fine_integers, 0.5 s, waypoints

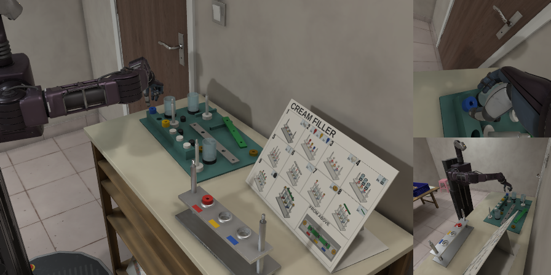R 514 201 94, -1 0 -100, 62 79 0, 38, tips 13 14 105, 20 65 105, 5 65 105, -8 34 56, -18 33 50. Base. Camera 228 -1325 862, 27 81 -52, 95 -32 -1
51368,20130,9448,-10222,-29622,12,3824,1262,1381,10459,2010,6451,10510,539,6478,10511,-833,3399,5563,-1825,3306,5017,0,0,0

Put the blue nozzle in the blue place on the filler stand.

51495,19865,9399,-10267,-29643,-69,3794,1281,1359,10459,2006,6455,10508,482,6482,10506,-836,3389,5527,-1811,3307,5027,4,-10,1
